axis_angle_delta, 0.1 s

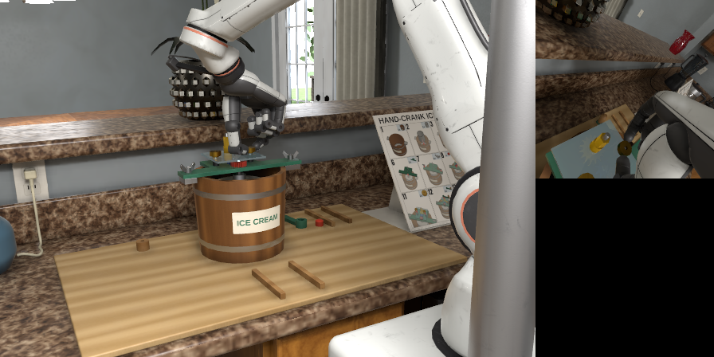R 689 59 212, 2 -4 -100, 46 -88 4, 13, tips 22 42 154, 25 91 157, 9 63 93, -14 61 82, -32 59 74. Base. Camera -346 516 430, 88 -42 -24, -44 -90 -3

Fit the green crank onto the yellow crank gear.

position: 0.0 0.0 0.1; gripper: 1.2; thumb: 0.1 0.1 0.1; index: 0.0 0.0 0.0; middle: -0.1 -0.1 0.8; ring: 0.1 -0.3 0.5; little: 0.1 -0.2 0.5
base: 0.0 0.0 0.0
